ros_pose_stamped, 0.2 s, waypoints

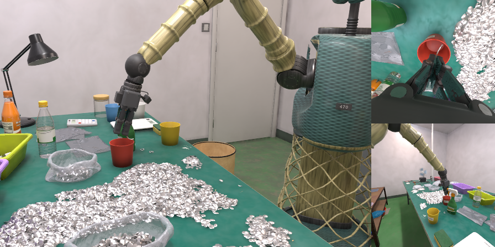R 702 -749 132, 18 -21 -96, 76 65 0, 2. Camera 1704 -134 485, -90 -34 -27, -35 94 2
pose: {position: {x: 0.7025, y: -0.7490, z: 0.1324}, orientation: {x: 0.411, y: 0.901, z: -0.060, w: 0.126}}
gripper: {position: 0.0019}

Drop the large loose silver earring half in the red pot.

pose: {position: {x: 0.7023, y: -0.7516, z: 0.1277}, orientation: {x: 0.406, y: 0.889, z: -0.087, w: 0.190}}
gripper: {position: 0.0000}
